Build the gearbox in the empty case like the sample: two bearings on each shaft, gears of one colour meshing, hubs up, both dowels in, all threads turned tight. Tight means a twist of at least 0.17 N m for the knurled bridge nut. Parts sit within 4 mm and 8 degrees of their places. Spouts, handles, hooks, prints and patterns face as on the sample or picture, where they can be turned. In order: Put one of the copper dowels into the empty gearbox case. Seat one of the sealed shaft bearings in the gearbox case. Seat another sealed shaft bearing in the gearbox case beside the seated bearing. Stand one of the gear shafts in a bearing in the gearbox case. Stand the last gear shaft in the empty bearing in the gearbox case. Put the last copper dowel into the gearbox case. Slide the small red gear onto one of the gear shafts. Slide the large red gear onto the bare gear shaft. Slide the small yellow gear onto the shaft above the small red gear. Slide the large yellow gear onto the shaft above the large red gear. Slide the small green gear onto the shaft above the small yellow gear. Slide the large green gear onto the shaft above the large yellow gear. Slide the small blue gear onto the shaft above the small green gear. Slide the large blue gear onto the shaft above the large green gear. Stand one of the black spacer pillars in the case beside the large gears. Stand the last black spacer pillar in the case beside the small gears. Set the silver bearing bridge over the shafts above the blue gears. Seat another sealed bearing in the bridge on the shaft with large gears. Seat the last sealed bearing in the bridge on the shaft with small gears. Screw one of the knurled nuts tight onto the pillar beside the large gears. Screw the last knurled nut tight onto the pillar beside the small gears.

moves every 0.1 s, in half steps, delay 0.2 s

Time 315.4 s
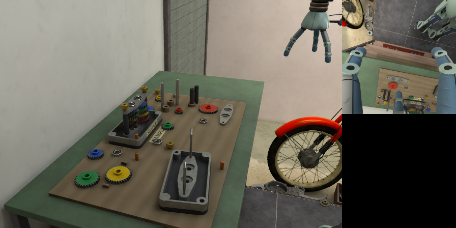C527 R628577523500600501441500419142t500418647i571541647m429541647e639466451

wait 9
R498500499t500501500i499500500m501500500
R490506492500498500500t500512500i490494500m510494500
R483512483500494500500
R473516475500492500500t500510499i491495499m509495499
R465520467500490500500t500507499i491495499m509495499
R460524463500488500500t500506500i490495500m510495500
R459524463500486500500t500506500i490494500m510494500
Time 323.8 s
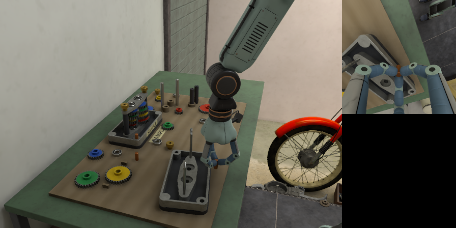C527 R528628418500600501523501403006t500488632i509505632m491505632e579496422

R462504419499510502500
R472504438499508502500
R483502466
R495500490
hold
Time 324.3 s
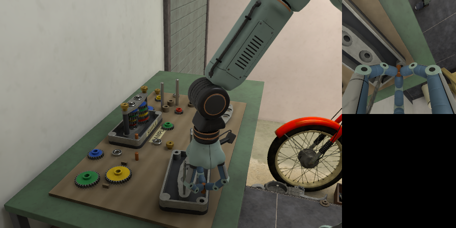C527 R518629397499600500514500401006t500488632i509505632m491505632e575502411

hold
R500512500501500498500
R501522498
R503524499501500498500
R502518501
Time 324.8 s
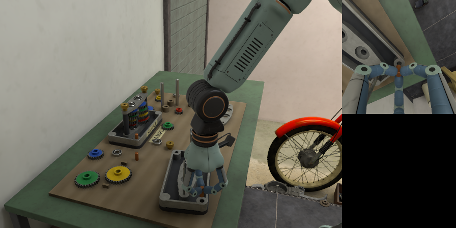C527 R518631396500600500514500401006t500488632i509505632m491505632e574503411

hold
hold
R500514500t500510493i486491488m514492488
R500524500t500516488i479487479m521488479
R500530500t500518486i477486476m523487476
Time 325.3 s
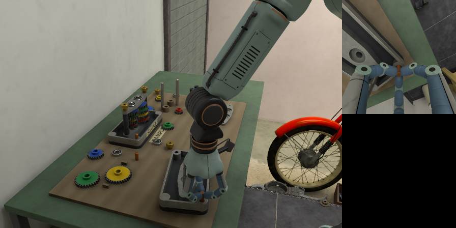C527 R518634396500600500514500401006t500488631i509505632m491505632e572505411

R502532501
R502528501m523486477
R502524501i476486476
hold
hold
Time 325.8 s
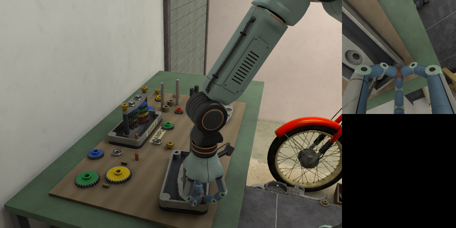C527 R518637396500600500514500401006t500488630i510506631m491506631e571507410

R502512501t500509494i486492489m514492490
R502502501t500500501i499500500m501500500
R502500501t500498500i501501500m499501500
R500496500t500496500i504502500m497502500
R500488500t500492501i508504500m493504500
R500480500t500492501i508504501m492505501
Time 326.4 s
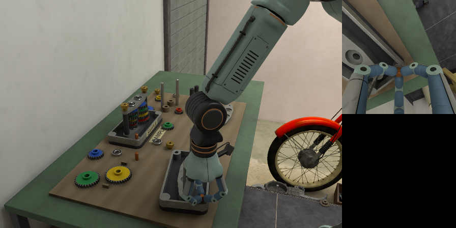C527 R518636396501600500514500401010t500486631i511507632m489507632e572506410

R500486500t500496501i505503501m494503501
hold
R500500500
hold
R502496501t500494500i505503500m495503500
R501472503t500490500i508505500m492505500
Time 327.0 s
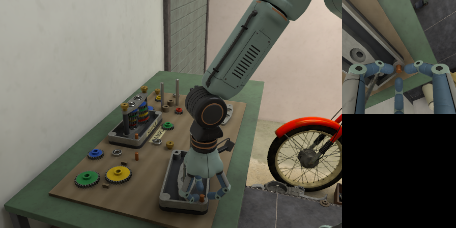C527 R518633396501600500514500401025t500480632i518510633m482510632e573504411

R500444506t500491501
R502420518t500495500
R504408534i502501500
R507412554
R508428574501498498500
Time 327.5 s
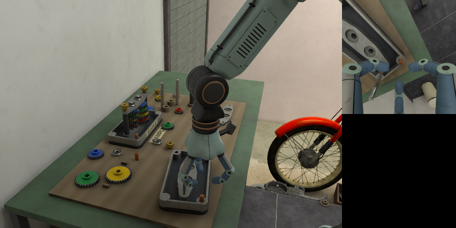C527 R519614402500600500514500401044t500469632i526515633m474515632e580494414

R510450592
R512472603503498499500
R512490608
R510504607
R510512607
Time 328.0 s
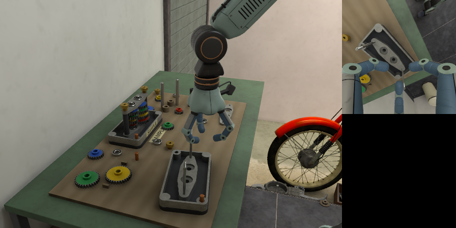C527 R522605429501600501516501401045t500469632i526515633m474515632e588486426

R513518606503498499500
R513520606
R512520608502498501500
R510520607502498501500
R510522607
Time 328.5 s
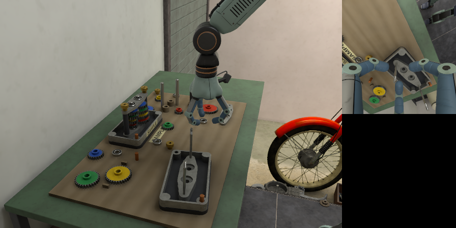C527 R525610458501600502517501401045t500469632i526515633m474515632e588489440

R513524606502498501500
R513526606
R511526605503498499500
R512528603
R510532602
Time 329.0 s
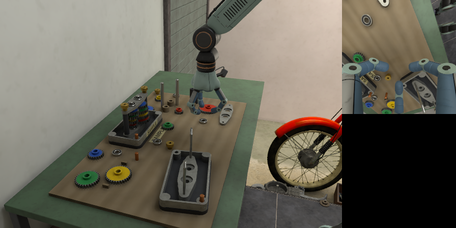C527 R528617488501600502519502402045t500469632i526515633m474515632e587496454

R510538602502498501500
R511546599
R511554590
R506556562
R503552537
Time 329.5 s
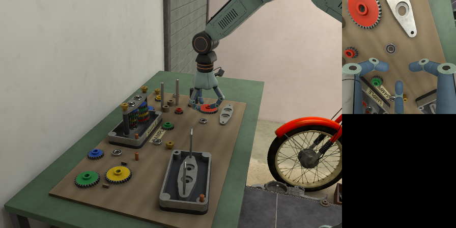C527 R531627512501600503520502402045t500469632i526515633m474515632e585511469

R502532516
hold
R500500500
hold
R498504499
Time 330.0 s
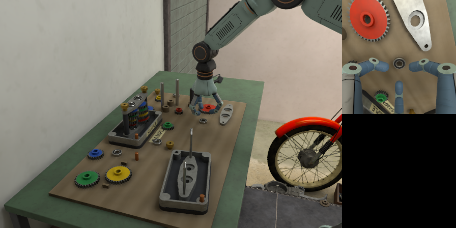C527 R532635517501600503520503402045t500469632i526515633m474515632e584518473

R499524497502498501500
R500544496
R499548497502500501500
R498538499
R500522500
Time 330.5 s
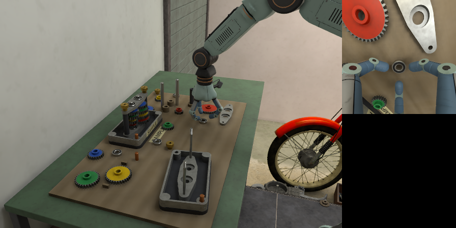C527 R531643517501600504520504402045t500469632i526515633m474515632e583522474

hold
hold
hold
Rt500503500i496497500m504498500
hold
Ri496498500m504498500
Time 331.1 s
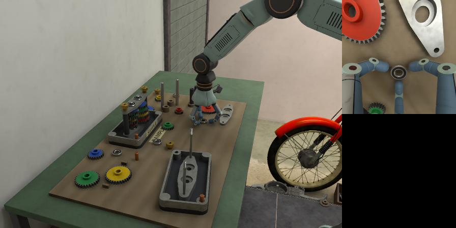C527 R531645517501600505520504402043t500470632i525515633m474515632e582524474

Rt500505500i495498500m504497500
Ri495498500m504497500
Rt500504500i496498500m504497500
Rt500503500i498499500m504498500
Rt500502498i495497496m505497497
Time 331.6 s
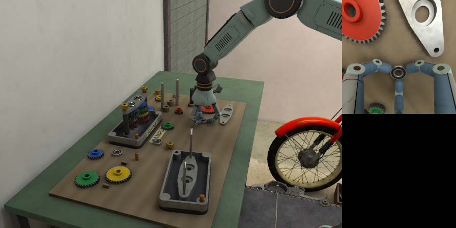C527 R531645517501600505520504402030t500476633i519511633m480511633e582524474

Rt500510493i484491488m515492489
Rt500513491i480488484m519489485
R500500500t500513493i482489487m518490487
R498490499i481489487
R498476495t500514492i481489486m518490486
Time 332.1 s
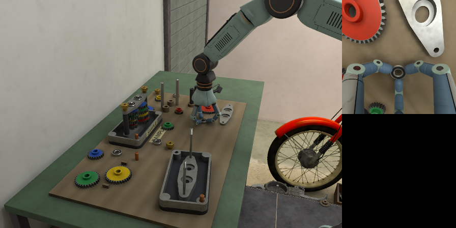C527 R531645517501600505520504402028t500477632i518511632m482510632e582524474

R496454481500498500500t500514491i480489485m519490486
R493436467t500515490m519489485
R488430446500498500500i479488484m520489485
R483430427500496500500
R480436413t500516489i479488483m521489484
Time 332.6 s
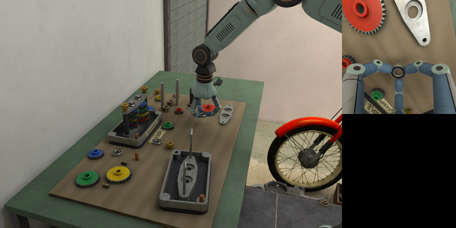C527 R530632510500600505522505402027t500477632i518510632m482510632e584512468

R478446408499496497500t500517488i477487481m522488482
R478452406499494497500
R477456403t500518488i476486480m523487481
R476460401500496500500t500518487i476486479m524487480
R476462401500494500500t500519487i475486479
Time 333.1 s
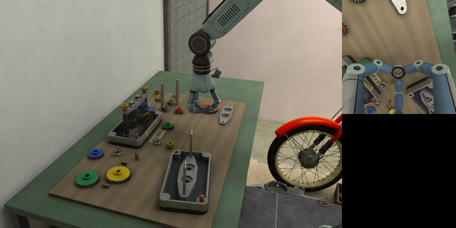C527 R524617484501600505525505403027t500477632i518510632m482510632e584498453

R478464402
R477464399498496499500
R476464401498494499500
R478468402
R478482402498496499500
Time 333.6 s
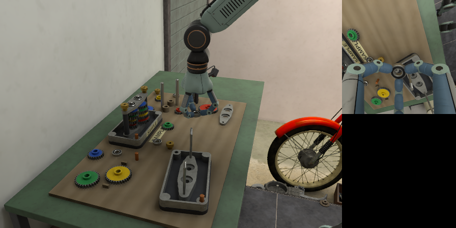C527 R517607456500600506530505405027t500477632i518510632m482510632e585491439

R478500406500496500500
R482538424500496500500
R487572446
R493596469497498501500
R496602488
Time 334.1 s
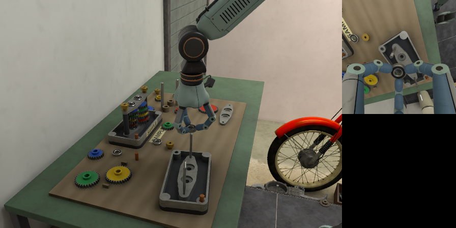C527 R512615433501600506533505406027t500477632i518510632m482510632e580495429

R499590497
R500568500
R500538500
R500512500
hold
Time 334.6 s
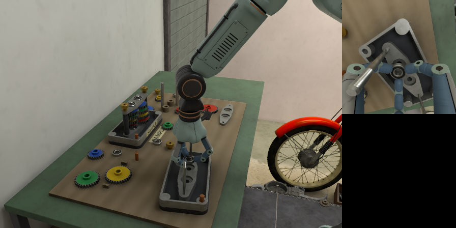C527 R512633432500600505534504406027t500477632i518510632m482510632e571507429

hold
R502508501506500502500
R503518499510498502500t500519486m524486480
R501520496
R501518498502500501500
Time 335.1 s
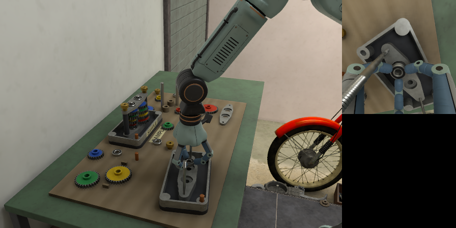C527 R512636432499600509534509407027t500477632i518510632m481510632e571508428

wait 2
R500502500
hold
Rt500515490i481488485m520489485
R500500500t500505497i493495496m508496496
R500498500t500499500i501500500m499500500
R500496500t500497500i503502500m497502500
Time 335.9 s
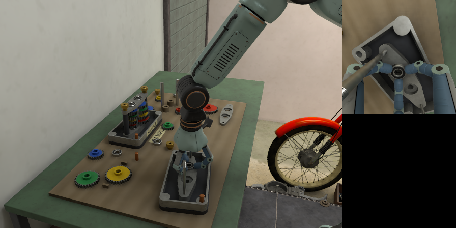C527 R512638432499600509534509406027t500477632i518511632m481510632e570509427

R500496500t500495500i504503500m495503500
R500488500498500499500
R500480500494500498500t500498500i503502500
R500486500
Rt500501500
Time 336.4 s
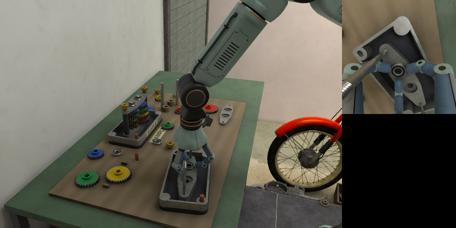C527 R512635432499600507534507406037t500472632i522513632m477513632e571508428

hold
Rm500501500
Rt500506500i496497500m505498500
R499502502497500501500t500502499i498498499m503499499
R499504502496500500500t500508496i489493494m511494494
R499506502496500499500t500503500i496498500m504498500
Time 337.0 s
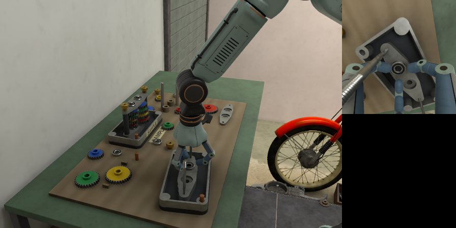C527 R512635432499600506534506406032t500476632i521512632m479512632e571507428

R497508501496500499500i498499502
R497508501t500501502i499500503m501499503
R499508502t500503501
R502508501t500504501
R502508501t500507496i490494494m509495494
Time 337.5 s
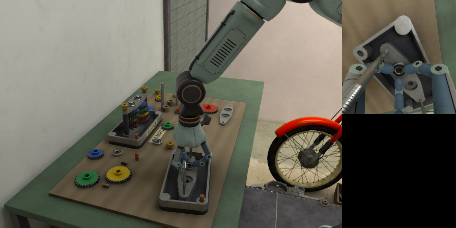C527 R512636432500600504534503406020t500481632i515509632m485509632e570509429

R502514501t500510494i485491490m514492490
R502518501i488493492m512493492
R503518499t500503500i497498499m504498499
R503518499t500499503i501502502m499502503
R503522499t500497504i503503503m498503504
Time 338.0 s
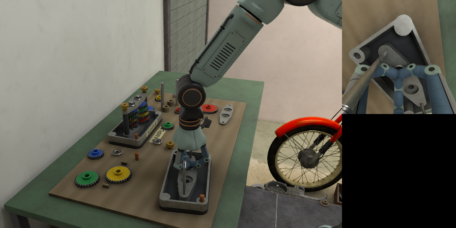C527 R512639432500600504534503406000t500490627i506503626m493503626e569511429

R503526499t500496504i504503504m496503504
R503526499t500495505i505504505m495504505
Rm495504506
Rt500494506i506504506m494504506
hold
R503524499i507505506m494504507
R503512499t500493506i508505507m493505507
R503500499t500490506i510507507m491506507
R502500501t500490505i510507506m490507506
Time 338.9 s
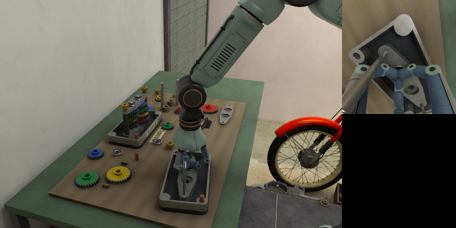C527 R512639432499600504534504406001t500490626i507503626m493504626e570511429

R502498501t500492504i508506505m491506505
R502480501t500494503i507505504m492505504
R500454500t500496502i506503502m493504503
R500428500t500499500i502501500m498501500
R500410500t500501500i500499500m501499500
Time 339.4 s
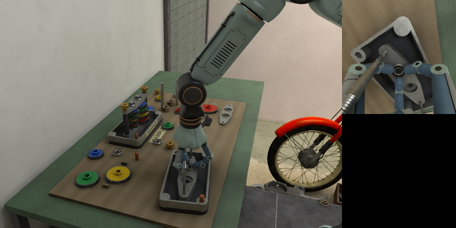C527 R512635432500600504534503406027t500478633i518511633m481511633e572506429

R500404500i498499499
R500408500t500501500
R500422500
R500440500
R498468499
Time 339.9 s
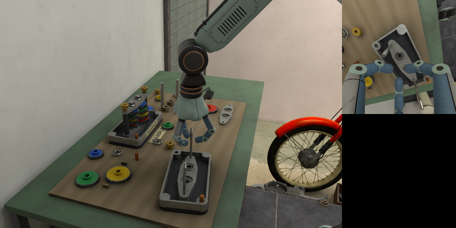C527 R512610432500600504534504406027t500479633i518511632m481511633e582493429

hold
hold
hold
R500500500
R499490502e500490500
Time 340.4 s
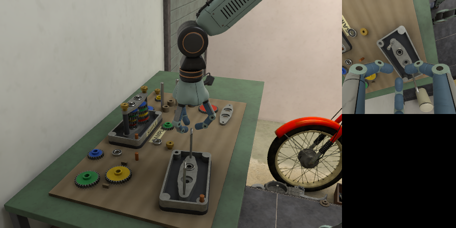C527 R512604432500600504534503406026t500479633i518511632m482511633e583491428

R499482502e498478499
R497484501e496476500
R501500498
hold
hold
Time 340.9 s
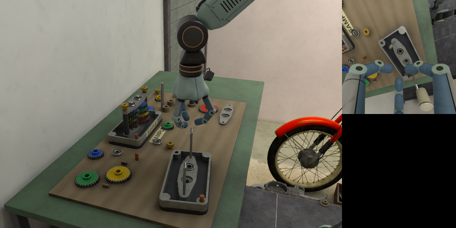C527 R512602433500600504534503406026t500479633i518511632m482511633e582487428

hold
hold
B501499501
R500500500 B509494508
B522486520
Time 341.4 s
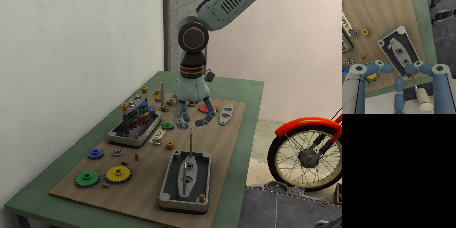C527 R512602432500600504534503406026t500479633i518511632m482511633e582488428

B533480530
B537477533
B533479529
B521486520
hold
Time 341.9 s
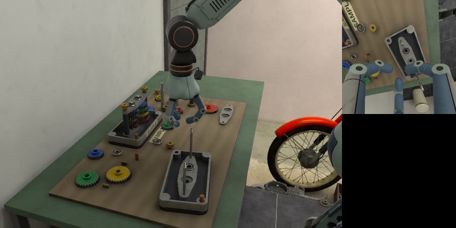C527 R504602437500600503544503410026t500479633i518511632m482511633e575487439

B500500501
B500501500
B502499502
B503498503
B504497503
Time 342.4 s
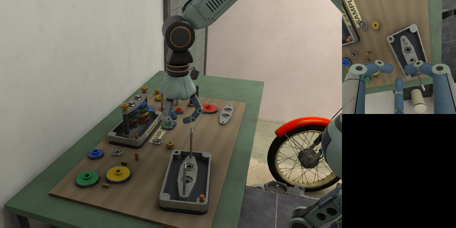C527 R503602436500600504545503411026t500479633i518511632m482511633e573488440

B505497504
B506496505
B506496506
B507496506
B507495507
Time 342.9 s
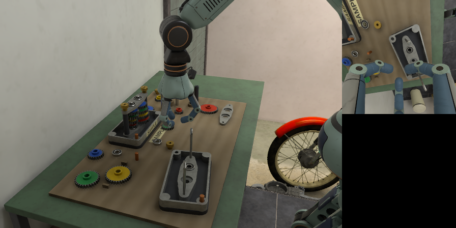C527 R502602437500600504547503412026t500479633i518511632m482511633e572487442

B508495507
B508495507
B508494508
B508494508
B509494508
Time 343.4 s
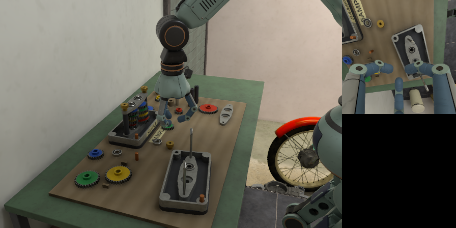C527 R500602437500600504549503413026t500479633i518511632m482511633e570487445

B509494508
B509494509
B509495509
B509495508
B508495507
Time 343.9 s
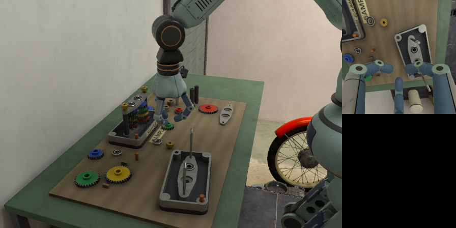C527 R497602438499600503552503415026t500479633i518511632m482511633e567487448

B508494507
B507495507
B507495507
B506496506
B506496505
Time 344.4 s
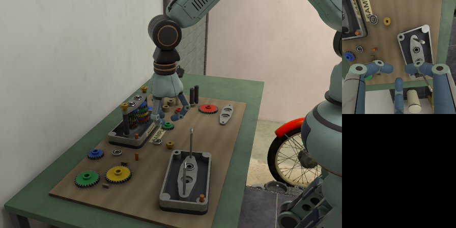C527 R495602439499600504554503416026t500479633i518511632m482511633e564487450

B505497505
B504497504
B504498503
B503498502
B502499502
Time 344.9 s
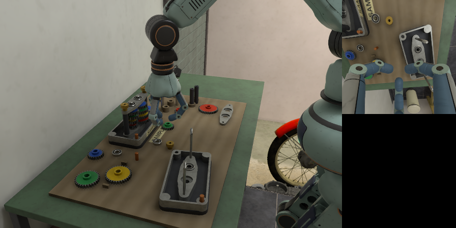C527 R494602439499600503556503417026t500479633i518511632m482511633e563487452

hold
hold
B500499500
B501499501
hold
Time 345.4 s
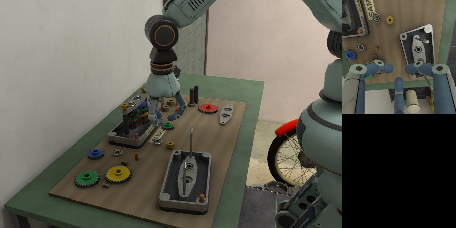C527 R493602439499600504556503417026t500479633i518511632m482511633e562488452

B502499502
B503498503
B503498503
B503498503
B504498503
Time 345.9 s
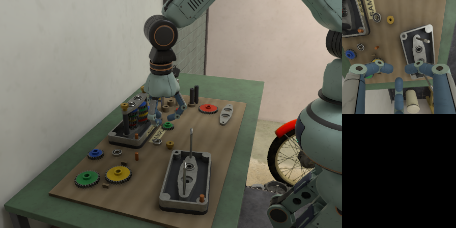C527 R493602439499600503557503418026t500479633i518511632m482511633e562487453

B504497503
B504497503
B504497504
B504497504
B504497504
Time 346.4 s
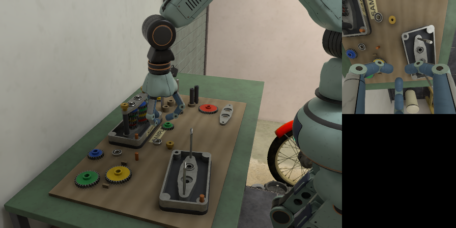C527 R492602440499600503558503418026t500479633i518511632m482511633e560487454

B504497504
B504497504
B504498504
B499501499
hold
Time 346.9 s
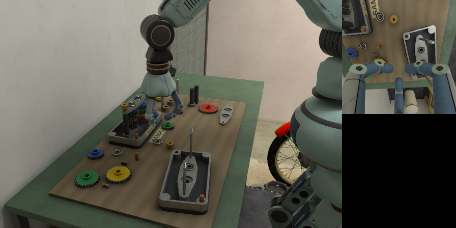C527 R491602440499600503559503419026t500479633i518511632m482511633e559487455

hold
hold
hold
hold
hold
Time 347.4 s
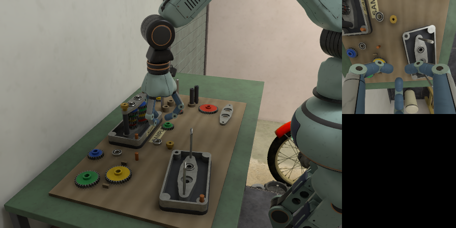C527 R491602440499600503558503419026t500479633i518511632m482511633e560487455

hold
hold
hold
hold
hold
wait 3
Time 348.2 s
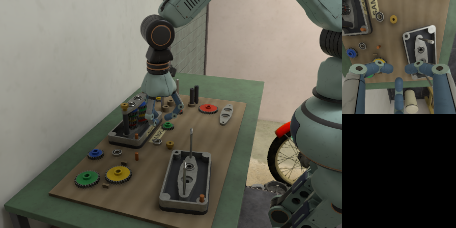C527 R491602440499600503558503419026t500479633i518511632m482511633e560487455

hold
B498501498
B496503497
B496503496
B497502497
R497502503500502500500t500492499i508504500m493504499 B501499501
R491506507500512500500t500491499m492505499
R483514511500522500500m493504500
